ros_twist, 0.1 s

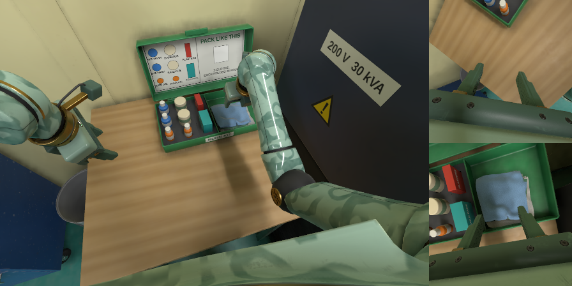R 586 -185 140, 42 4 -91, 7 -100 -1, 60. L 417 187 243, 35 -11 -93, -85 -46 -26, 60. Base. Head -11 56. Camera 124 -14 617, 55 -11 -83, -20 -98 0

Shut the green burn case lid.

right_twist: {linear: {x: -0.019, y: -0.098, z: 0.000}, angular: {x: 0.00, y: 0.01, z: -0.18}}
right_gripper: {position: 0.060}
left_twist: {linear: {x: 0.000, y: 0.000, z: 0.000}, angular: {x: 0.00, y: 0.00, z: 0.00}}
left_gripper: {position: 0.060}
cmd_vel: {linear: {x: -0.007, y: 0.011}, angular: {z: 0.15}}
head: {pan: 0.00, tilt: 0.00}
